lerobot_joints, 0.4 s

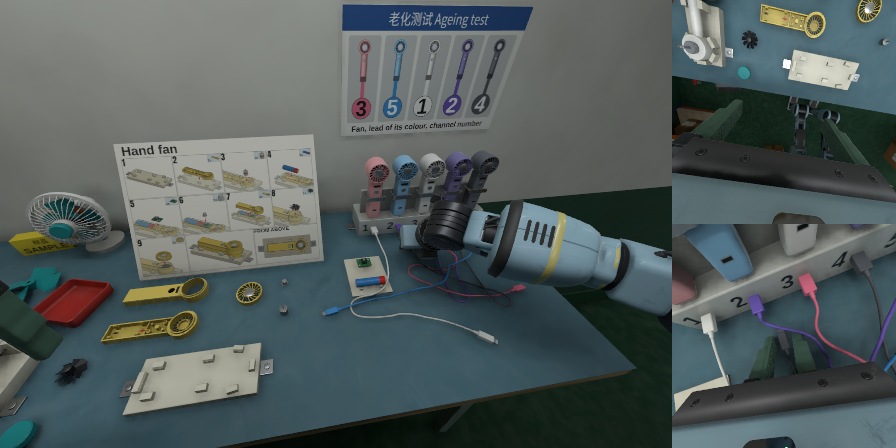R joints 109 44 -87 95 46 -67 67, 670 -252 20, 61 -7 -79, -11 -99 0, 24. L joints 151 69 -88 129 118 -106 64, 356 300 236, 0 0 -100, 0 -100 0, 110. Torso joints 341. Base. Camera 222 -9 454, 78 -8 -61, -10 -99 0
{"right_j1.pos": 108.8, "right_j2.pos": 43.7, "right_j3.pos": -87.1, "right_j4.pos": 95.2, "right_j5.pos": 45.5, "right_j6.pos": -66.7, "right_j7.pos": 66.7, "right_grip.pos": 22, "left_j1.pos": 150.8, "left_j2.pos": 68.7, "left_j3.pos": -87.5, "left_j4.pos": 128.6, "left_j5.pos": 117.5, "left_j6.pos": -105.8, "left_j7.pos": 64.1, "left_grip.pos": 100, "t1.pos": 340.9, "forward.pos": 0.0, "left.pos": 0.0, "turn_left.pos": 0.0}

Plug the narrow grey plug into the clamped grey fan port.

{"right_j1.pos": 108.6, "right_j2.pos": 43.5, "right_j3.pos": -87.8, "right_j4.pos": 94.8, "right_j5.pos": 45.2, "right_j6.pos": -65.9, "right_j7.pos": 67.0, "right_grip.pos": 22, "left_j1.pos": 150.7, "left_j2.pos": 68.6, "left_j3.pos": -87.5, "left_j4.pos": 128.5, "left_j5.pos": 117.5, "left_j6.pos": -105.8, "left_j7.pos": 64.1, "left_grip.pos": 100, "t1.pos": 340.9, "forward.pos": 0.0, "left.pos": 0.0, "turn_left.pos": 0.0}
